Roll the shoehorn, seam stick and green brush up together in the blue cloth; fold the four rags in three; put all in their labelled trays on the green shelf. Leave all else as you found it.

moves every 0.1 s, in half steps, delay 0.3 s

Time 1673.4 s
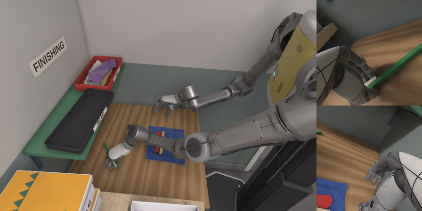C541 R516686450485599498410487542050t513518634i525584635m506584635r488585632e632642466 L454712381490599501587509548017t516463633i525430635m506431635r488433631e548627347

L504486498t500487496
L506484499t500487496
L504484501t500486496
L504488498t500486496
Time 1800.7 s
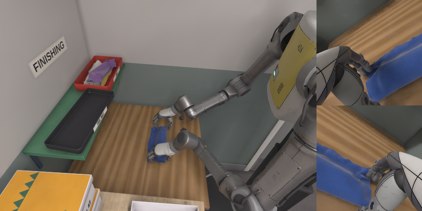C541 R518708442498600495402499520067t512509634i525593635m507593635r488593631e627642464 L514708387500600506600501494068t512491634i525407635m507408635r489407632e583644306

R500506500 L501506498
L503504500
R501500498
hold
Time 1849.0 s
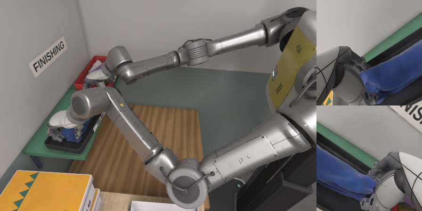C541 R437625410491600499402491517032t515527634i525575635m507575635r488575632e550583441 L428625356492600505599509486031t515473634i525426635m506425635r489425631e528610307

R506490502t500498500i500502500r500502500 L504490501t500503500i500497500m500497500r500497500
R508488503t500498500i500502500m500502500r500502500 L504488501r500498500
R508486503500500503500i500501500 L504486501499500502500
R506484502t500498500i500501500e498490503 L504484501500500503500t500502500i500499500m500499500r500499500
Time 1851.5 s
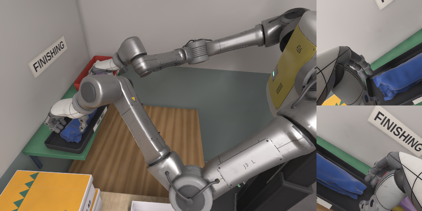C541 R445612409480598498403481517043t514522634i525580635m507580635r488580632e554588454 L435609352485599507598516488049t513482634i525417635m506416636r489416631e529610301

R529500492499500507500t501503500i500496500m500495500r500495500 L526488493502498504500
R526498490498500509500t501503500i500496500m500496500 L523488493501498506500
R524498489500500510500t501504500i500496500m500496500r500496500 L522492495
R524500489501498511500i500496500m500496500r500497500 L521494496500498503500
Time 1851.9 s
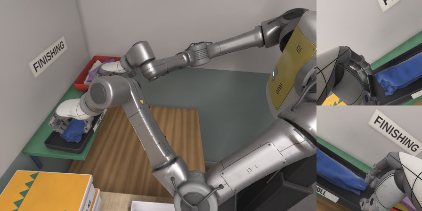C541 R451612407474597499405475517031t515526634i525573635m507574635r488574632e557593457 L439608350482598508598519491049t513482634i525417635m506416636r489416631e532612298

R526506487501498511500t501504500i500496500m500496500r500496500 L519494495
R524512486501498511500t501504500i500496500m500496500r500496500 L518494496500498500500
R525516484501500511500t501505500i500496500m500496500r500496500 L520492498500498500500
R522520485501500511500i500496500m500496500r500496500 L520492498
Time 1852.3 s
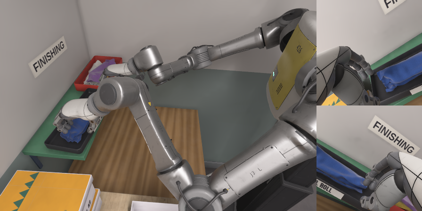C541 R456612404467594499407467516021t515530634i525567635m507567635r488568632e560598459 L444606348478597508597523492049t513482634i525417635m506416636r489416631e535614297

R521524483501498511500t500503501i500496500m500496500r500496500 L518494496
R516522487501498511500t500503501i500495500m500495500r500494500e514518498 L517494495500498503500
R511522489501498511500t501504500i500494500m500495500r500494500e511514499 L518494496
R506518492t501506500i500495500m500495500 L518494496
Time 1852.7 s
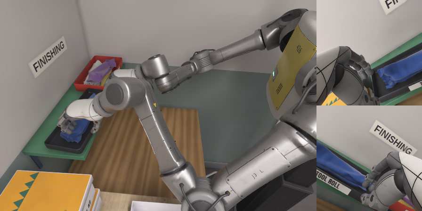C541 R459615402460592500409461516012t516535634i525563636m507563635r488564632e564604458 L447605347478597508597523493049t513482634i525417635m506416636r489416631e536615296

R505518494t501506500 L515494497
R502516494t501505500 L514494498
R501514496t500505498i499497499m500498499 L516496500500498500500
R500514497t501511496i498493497m500497498 L514496498
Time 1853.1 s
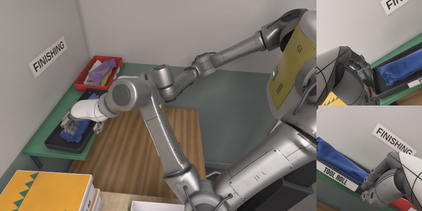C541 R462620398453588500413453514000t517540635i525556636m507556636r488556632e567608458 L450604346476597508597524494049t513482634i525417635m506416636r489416631e538616294

R501514498t502521491i497488495m499494497 L514496498500498503500
R501514498t501515494i498491496m499496498 L514496498
R500514500t500505499i500496499m500499500 L513498500
Rt500501499i500498499m501501500 L509498502
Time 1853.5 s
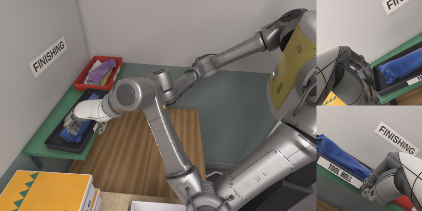C541 R461624397453588500413453514000t517544634i525555636m507554635r488556632e568609457 L452604345476597508597524495049t513482634i525417635m506416636r489416631e539617294

Rt500501499
R504498501 L503496502
hold
hold
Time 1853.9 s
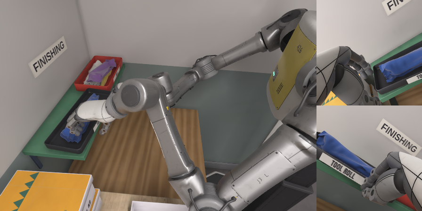C541 R461627397453588500413453514000t518545634i525555636m506553635r488556632e568610456 L454603345475596508597526496049t513482634i525417635m506416636r489416631e541618293

hold
hold
R502496501
hold
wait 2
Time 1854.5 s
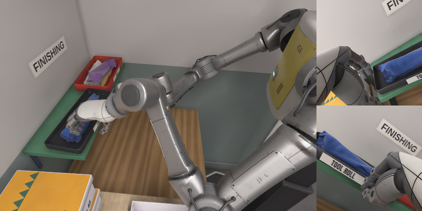C541 R461627397453588500413453514000t518544634i525555635m507554634r488556632e568610456 L454603345475596508597526496049t513482634i525417635m506416636r489416631e541618293

R500498503
R498498503
R496498502
R494498501
R493498502
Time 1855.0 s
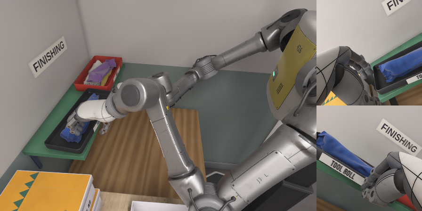C541 R460627397453588500413453514000t518544634i525555635m507554634r488556632e568610456 L454603345475596508597526496049t513482634i525417635m506416636r489416631e540618293

R493496502
R496496502t500504499i499497499
R496498502
R495498503
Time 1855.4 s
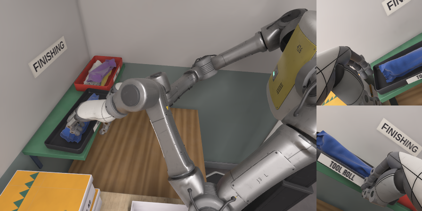C541 R458627397453588500413453514000t518544634i525555635m507554634r488556632e567609455 L454603345475596508597526496049t513482634i525417635m506416636r489416631e540618293

R495498503
R496498502
R496500502t500503499i500497499
R493500502
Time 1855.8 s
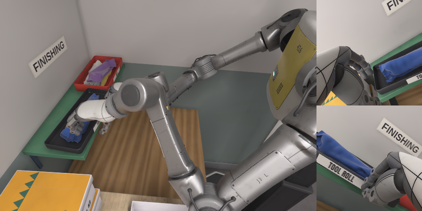C541 R456627397453588500413453514000t518545634i525555636m507554634r488556632e566609454 L454603345475596508597526496049t513482634i525417635m506416636r489416631e540618293

R492500504
R490500503m500501501
R493500502i499497499
R493500502e491490498
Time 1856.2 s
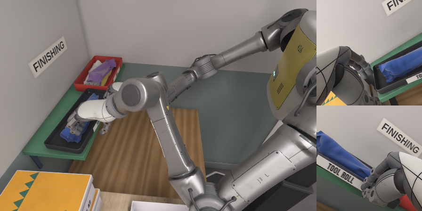C541 R455627397453588500413453514000t518544634i525555635m507553634r488556632e566608454 L455603345475596508597526496049t513482634i525417635m506416636r489416631e541618293

R493502502
hold
hold
Rm500502501
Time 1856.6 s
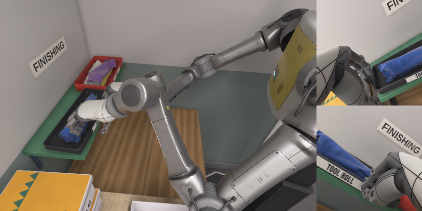C541 R453627397453588500413453514000t517544634i525555635m507552634r488556632e565607453 L455603345475596508597526496049t513482634i525417635m506416636r489416631e540618293

hold
R499502502
R496502502
R496500502
R496500502
R495500503
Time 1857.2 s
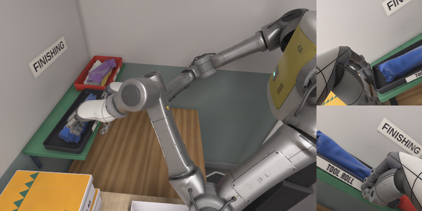C541 R453627397453588500413453514000t517544634i525555635m506551634r488556632e564606453 L455603345475596508597526496049t513482634i525417635m506416636r489416631e540618293

R495500503
R496500502
R494500501
R494498501
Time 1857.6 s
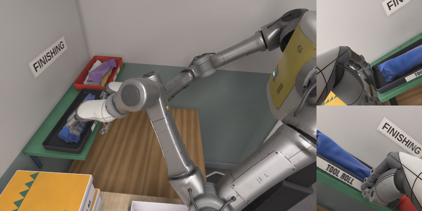C541 R452627397453588500413453514000t517544634i525555635m506552634r488556632e564606453 L454603345475596508597526496049t513482634i525417635m506416636r489416631e540618293

R494498501
R496498502
R499498502
hold
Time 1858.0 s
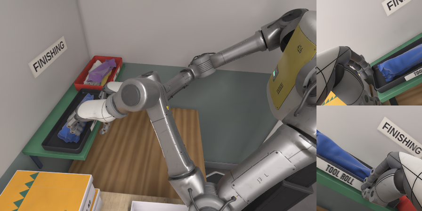C541 R450627398453588500413453514000t517544634i525555635m506552634r488556632e563605452 L454603345475596508597526496049t513482634i525417635m506416636r489416631e540618293

hold
R512496501 L506498502
R522496502
R526494503 L509498502
R526494503 L510496503
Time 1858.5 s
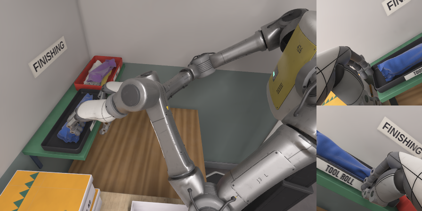C541 R449627398453588500413453514000t517544634i525555635m506552634r488556632e563605452 L454603345475596508597526496049t513482634i525417635m506416636r489416631e540618293

R525494504 L510496503
R525496504 L509498502
R525494504 L509498502
R523494503e504502511 L512498501i500499500m500499500r500499500
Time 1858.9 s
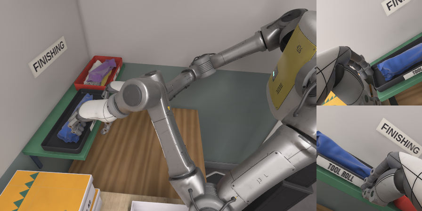C541 R454626398453588500413453514000t518544634i525555635m506553635r488556632e565607454 L456603345475596508597526496049t513482634i525417635m506416636r489416631e541618293

R523494503498502499500t500502500i499500500m500502501r500501500e504500508 L513498503
R523494503498504499500t500500501i500502500m500504501r500502500e503502505 L513498503t500501500r500499500
R523494506500504497500t499495501i500507500m500508501r500507500 L513498503500500503500
R522494505500504497500t500499500i500502500m500503500r500502500 L513498503t500501500i500499500m500499500r500499500
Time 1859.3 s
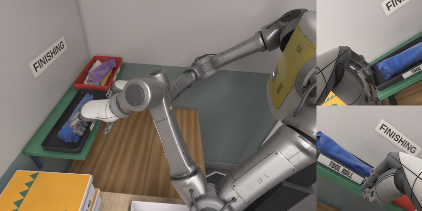C541 R458625398453588500413453514000t518544634i525555635m506554635r488556632e567609456 L457603345475596508597526496050t513482634i525416635m506416636r489416631e541619293

R522492505498504496500t499496500i500504500m500504500r500504500 L512498504
R522492505498504496500t500499500i500501500m500501500r500501500 L515498504t500501500i500499500r500499500
R523494506t499496500i500504500m500504500r500504500 L516498505500500503500r500499500
R523494506500504497500t500499500i500501500m500501500r500501500 L516498505t500501500i500499500m500499500r500499500
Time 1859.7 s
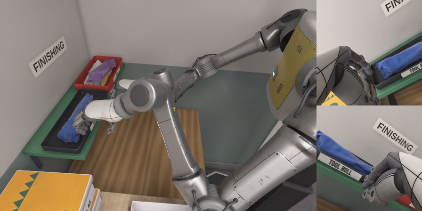C541 R463624399454589500412455517002t517542635i525560636m506560635r488560632e568610458 L459603346474596509596527496051t513483634i525416635m506415636r489415631e543620293

R523492503497504498500t499496500i500504500m500504500r500504500 L516498505t500501500
R522492505498504496500t500499500i500501500m500501500r500501500 L518500504t500501500i500498500m500499500r500499500
R522494505500504497500t499496500i500504500m500504500r500504500 L518500504499500502500t500501500i500499500
R521494506500504497500t500499500i500501500m500501500r500501500 L519500505t500501500i500499500m500499500r500499500
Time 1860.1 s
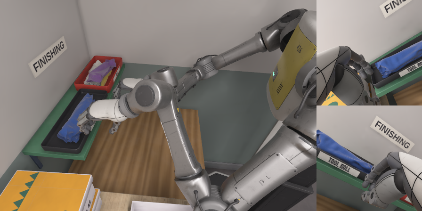C541 R467623400456590501412457520007t517539635i525562636m506562635r488563632e569611458 L462603346472596509596528496053t513484634i525415635m506414636r489414631e544621293

R522492505498504496500t499496500i500504500m500504500r500504500 L521500506t500501500r500499500
R522492507t500499500i500501500m500501500r500501500 L521498506502500501500t500501500i500499500m500499500r500499500
R522492507498504499500t499496500i500504500m500504500r500503500 L521498506t500501500r500499500
R521492506500504497500t500499500i500501500m500501500r500500499 L521500506t500501500i500499500m500499500r500499500
